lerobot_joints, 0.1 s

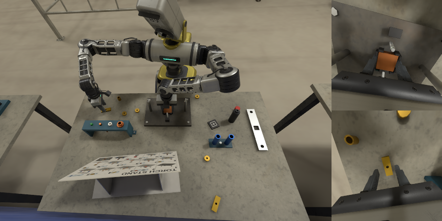R joints 117 80 -121 113 -87 85 -85, 370 -381 38, 0 0 -100, 90 43 0, 44. L joints 112 16 -113 121 -78 66 -70, 304 23 33, 0 0 -100, -20 98 0, 50. Torso joints 348. Base. Camera 781 183 800, -51 -19 -84, -24 97 -7
{"right_j1.pos": 116.9, "right_j2.pos": 80.2, "right_j3.pos": -120.7, "right_j4.pos": 112.7, "right_j5.pos": -87.3, "right_j6.pos": 84.7, "right_j7.pos": -84.5, "right_grip.pos": 40, "left_j1.pos": 112.4, "left_j2.pos": 16.2, "left_j3.pos": -112.5, "left_j4.pos": 121.0, "left_j5.pos": -78.3, "left_j6.pos": 65.8, "left_j7.pos": -70.5, "left_grip.pos": 45, "t1.pos": 348.5, "forward.pos": 0.0, "left.pos": 0.0, "turn_left.pos": 0.0}

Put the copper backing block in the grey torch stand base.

{"right_j1.pos": 116.9, "right_j2.pos": 80.2, "right_j3.pos": -120.7, "right_j4.pos": 112.7, "right_j5.pos": -87.3, "right_j6.pos": 84.7, "right_j7.pos": -84.5, "right_grip.pos": 40, "left_j1.pos": 112.2, "left_j2.pos": 16.2, "left_j3.pos": -112.6, "left_j4.pos": 121.0, "left_j5.pos": -78.5, "left_j6.pos": 65.8, "left_j7.pos": -70.4, "left_grip.pos": 59, "t1.pos": 348.5, "forward.pos": 0.0, "left.pos": 0.0, "turn_left.pos": 0.0}
